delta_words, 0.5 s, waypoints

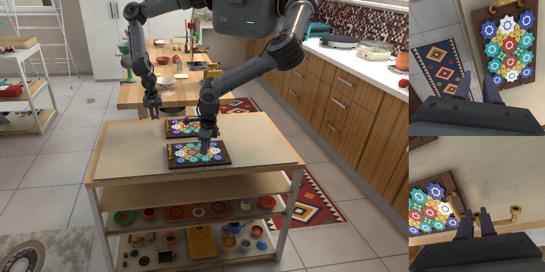R -254 687 1342, 6 100 6, -100 7 -7, 19. L 15 654 982, -7 99 9, 26 -7 96, 29. Base. Camera 785, 1 51 86, 100 -2 0

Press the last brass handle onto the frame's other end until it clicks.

R right 68 up 17 near 27 tipaway 17 cw 24 tipright 14 close 6 L left 4 up 20 away 91 tipaway 8 ccw 31 tipleft 4 B500500500
